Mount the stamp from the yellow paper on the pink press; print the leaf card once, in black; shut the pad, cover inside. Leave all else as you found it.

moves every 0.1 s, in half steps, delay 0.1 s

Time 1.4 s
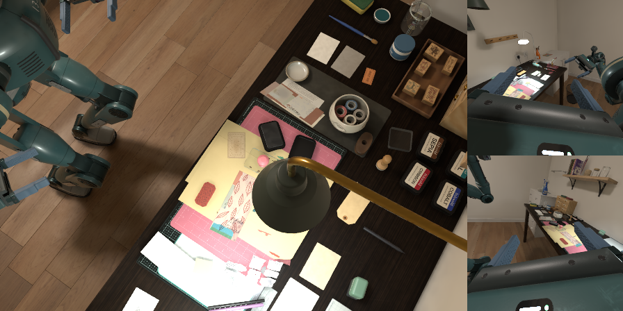C570 R393765342586507551549457424110e318824343 L422731413509508401406533494110e444789498

hold
B505499497
B516497489
B531494479
B544492470
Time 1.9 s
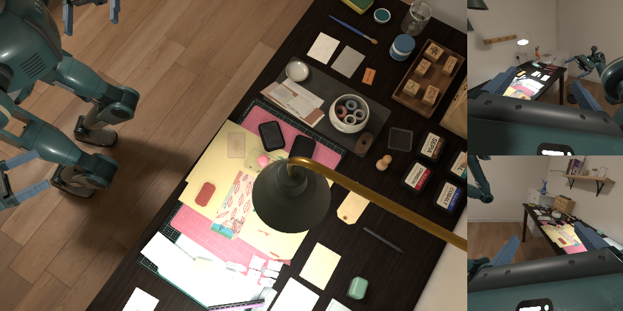C570 R395765339587507550547456423110e319824343 L425731410507508401406533496110e447789496

B553490465
B556489463
B554489464
B545491469
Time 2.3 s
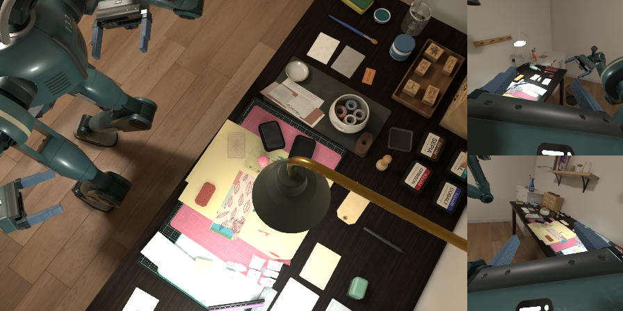C570 R406765325591507540539457419110e330824337 L444731392497508400406533506110e472789477

B533493477
B518496487
hold
hold
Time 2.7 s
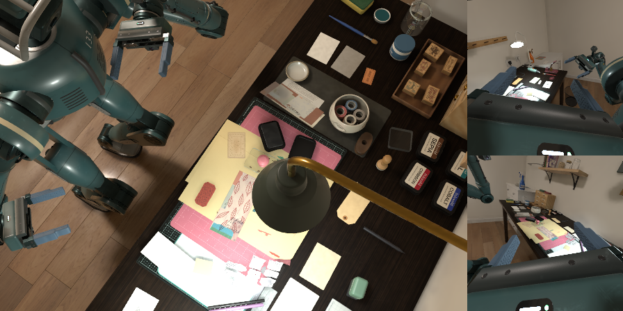C570 R411765316593507535534457417110e337824331 L453731380491508401406532511110e489789461

hold
hold
hold
hold
R516510500498498506460 L531500483501490506460
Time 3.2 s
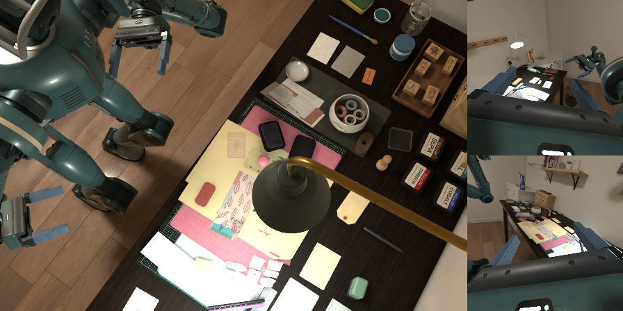C570 R410765316593507535534457417110e336824332 L452731381491508401406533511110e488789461

R532522498497494510460 L562502467504478511460
R542526498496492515460 L573512458506470515460
R541526499496494515460 L570520463506468515465
R545526505496494515460 L561530471505468517500
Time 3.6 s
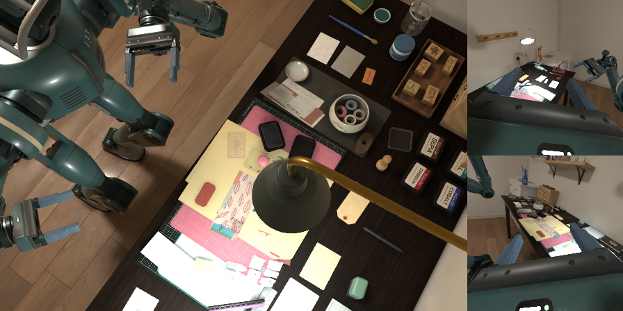C570 R416768316591514538540458419091e336822327 L462732375504510401403526499088e489788460

R548528510495492516468 L550538478505468517500
R549528513495492516500 L543544481505466517500
R547528514495494516500 L540546485505466517500
R546528519495494516500 L537546491508466516500
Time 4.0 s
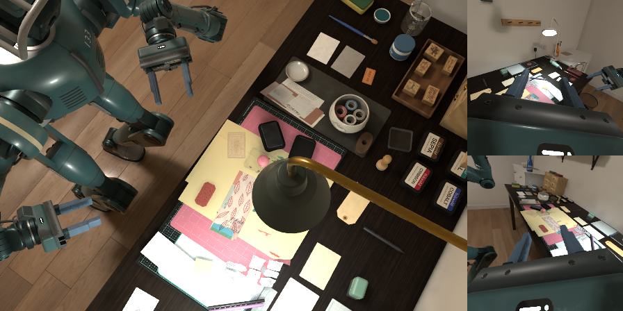C570 R426774318587525543550460423055e337817319 L474740370526516405404515476062e488790457

R546530523495492516500 L534548496508468516500
R544530522496492518500 L530548501505468517500
R546530523496492518500 L530550503505466517500
R545528520495492516500 L532546502505466517500e499500489
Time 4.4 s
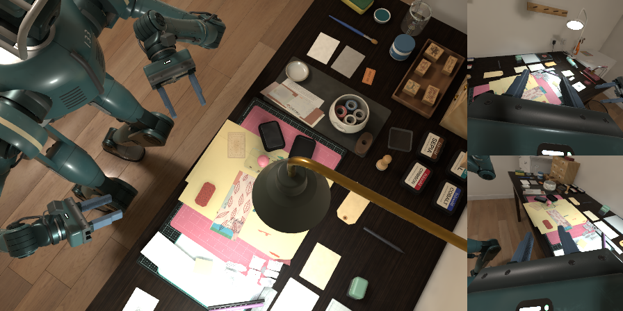C570 R436781322580537547559465427050e339811309 L481750369546525415412505454062e486793454

R546528519495492516500 L537546498506466518500e507484495
R546528516495492516500 L542542492508468516500e512474494
R547530514495492516500 L544540489508468516500e513472490
R547528511495494516500 L544538486505468517500e511472486
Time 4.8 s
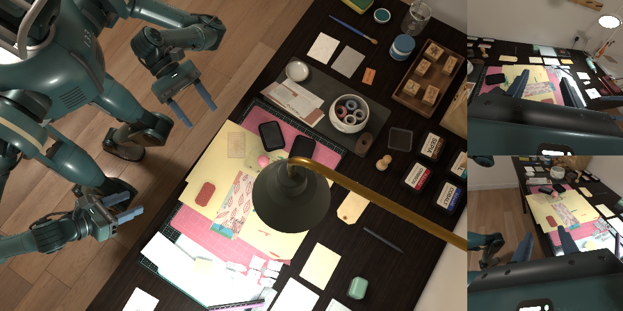C570 R446787327571549550568470433050e344802298 L489760368562535430426498433062e487791452

R545528510496494518500 L545538487505468517500e508470481
R547528511496492518500 L545538487506468518500e509470482
R547528511495492516500 L544538486508468516500e507470478
R549528513495492516500 L543540488506468515500e504470475
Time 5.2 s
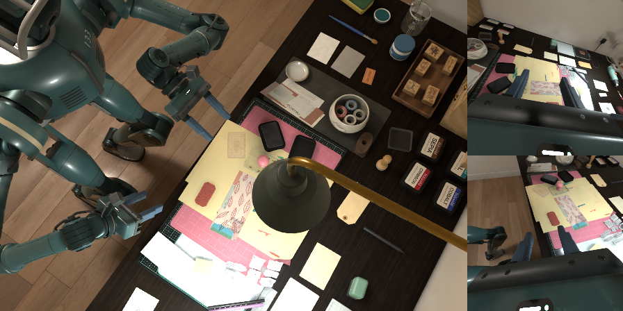C570 R456793329561559552575477438050e356794290 L499768366572546448445493417062e489784448

R549528513496492518500 L543540488505468517500e503472474
R546528513498492516500 L541538489505468517500e501472470
R546528513495492516500 L540538488506468518500e501470470
R546528513495492516500 L540538488505468517500e499468469
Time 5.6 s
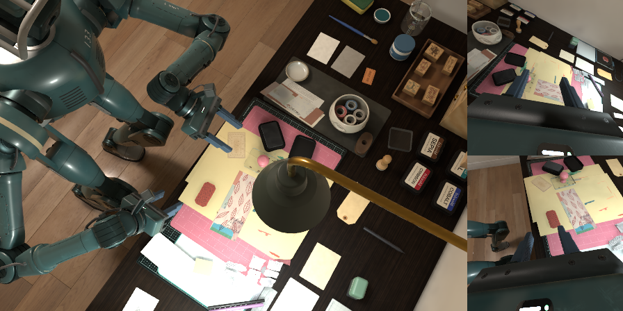C570 R467799332550568554581485443050e373797290 L508777363576556469468492406062e490778443

R546528513495492516500 L540538488505468517500e496474466
R546530513495492516500 L538538487506468515500e492474461
R544528512496494515500 L538538487506468515500e491472460
R536528513497494513500 L538538487505468517500e488472457
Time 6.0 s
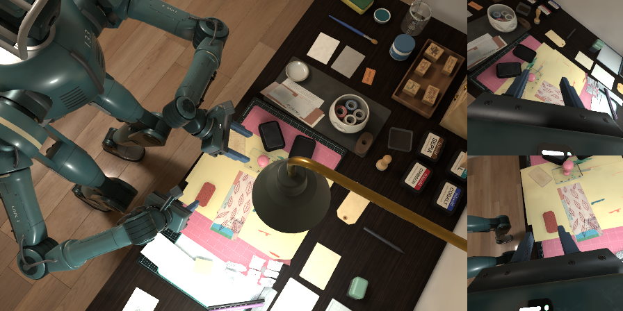C570 R476806335537576554586494449050e389798293 L516785360574567490493494400062e489772435

R527528514498496509500 L537536488505468517500e485472455
R522526514498498506500 L530530491505474514500e485472460
R519524515 L523524493504480511500e486476466
R511516509499500502500 L515514497502488507500e490488480
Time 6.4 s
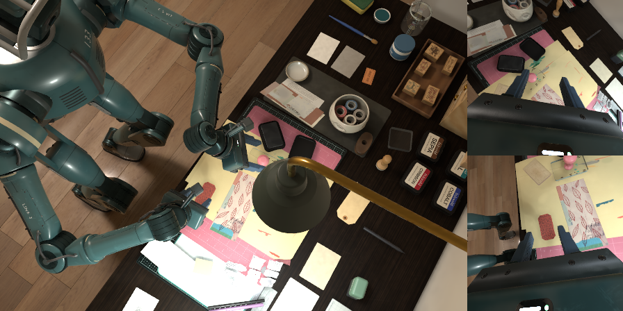C570 R483811338530579554588500452050e398798296 L524793358566575510516499401062e486766426

Le497498495
hold
hold
hold
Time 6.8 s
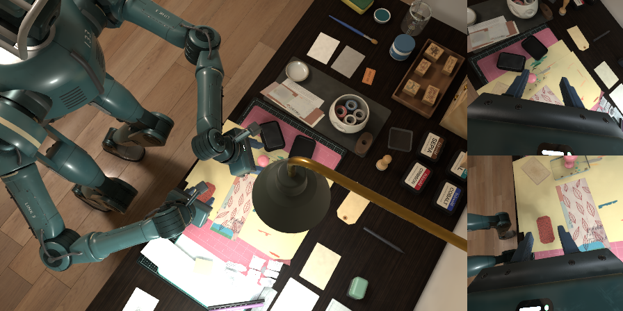C570 R485813339529580553588500452050e400798297 L526794357563576514521500402062e485764423

hold
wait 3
R508520519500498500500
R513542535500496500500
R511550531
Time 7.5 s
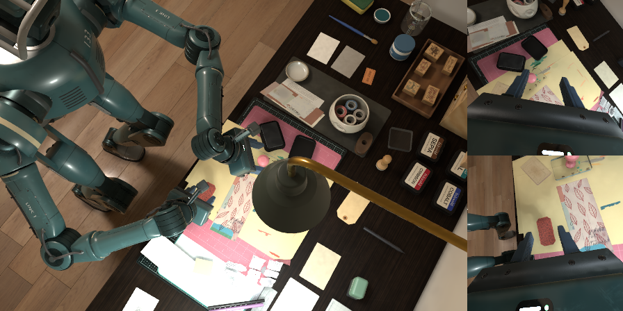C570 R486816341528580554588500453050e400799298 L526794357563576514521500402062e485764423

R505544514
R502528504
hold
hold
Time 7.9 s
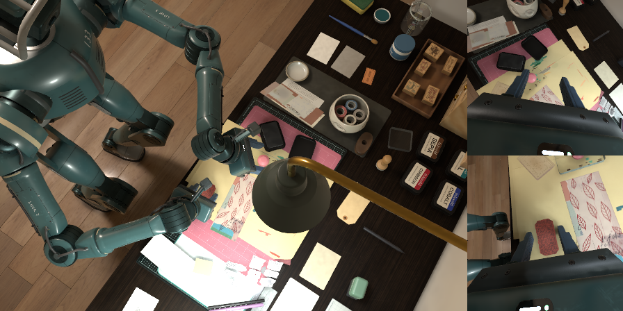C570 R487824344528579554589500454049e400802301 L526794357563576514521500402062e485764423

hold
R500504500
R500506500
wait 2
R500502500
R500500500
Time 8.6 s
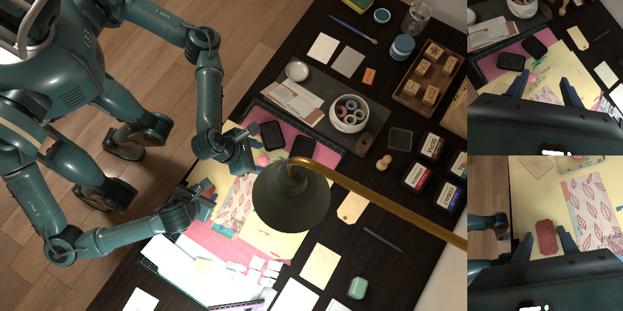C570 R487824344528579554589500454050e400803301 L526794357563576514521500402062e485764423

R500498500
hold
hold
hold
R500500500500500500485
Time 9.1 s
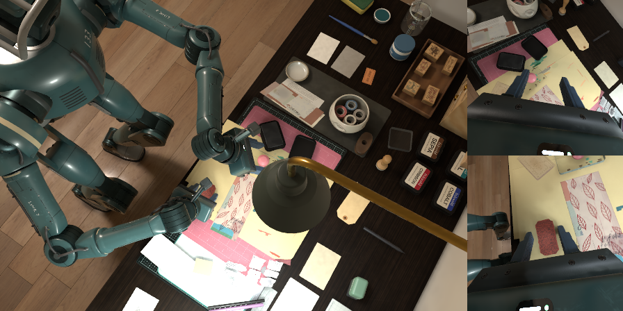C570 R487823344528579554589500454050e400802301 L526794357563576514521500402062e485764423

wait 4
R500500500500500500497
hold
hold
R501462498502500501500 L499504502
